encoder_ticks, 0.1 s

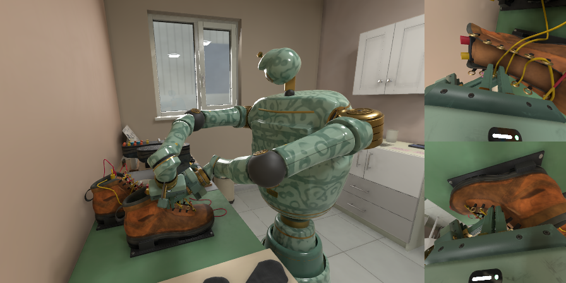R joints 104 0 -116 57 -119 117 -62, 547 -99 917, -14 -41 -90, 97 -23 -4, 4. L joints 86 -6 -107 91 45 -100 43, 532 -128 920, 87 -16 -47, -46 11 -88, 12. Torso joints 298. Base. Camera 710 511 1280, -47 -85 -22, -87 49 -3
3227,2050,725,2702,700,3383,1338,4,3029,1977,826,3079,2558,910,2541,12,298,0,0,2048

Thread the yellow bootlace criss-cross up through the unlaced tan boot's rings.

3224,2046,731,2692,701,3382,1346,0,3028,1977,825,3077,2556,913,2540,19,298,0,0,2048
